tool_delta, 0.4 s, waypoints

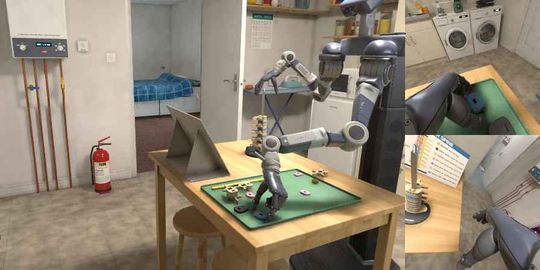R 380 237 1938, 0 100 0, -100 0 -5, 96, tips 15 -12 123, 21 106 124, 4 106 125, -13 107 122, -28 104 102. L 202 510 998, -42 88 -21, -46 0 89, 40, tips 15 -9 124, 15 -85 125, 6 -43 75, -10 -40 66, -21 -39 60. Base. Camera 1275, 0 25 97, 100 -1 0

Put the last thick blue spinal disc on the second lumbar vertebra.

R500500500500500500500 L497500505500500500499t500500500i500500500m499500499r500500500l500501499
